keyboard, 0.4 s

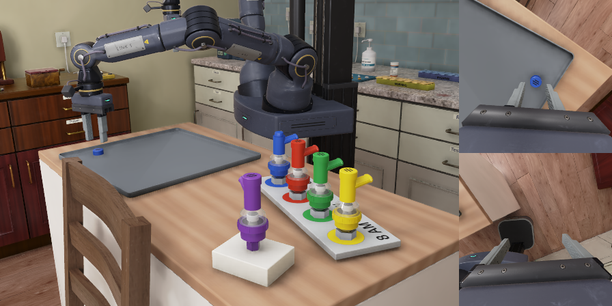R -217 184 1922, 0 100 0, -25 0 97, 110. L -381 366 1343, 0 100 0, -87 0 49, 43. Base. Camera 421, -1 30 95, 100 3 0

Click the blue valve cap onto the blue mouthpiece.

L> a1 f1 e1
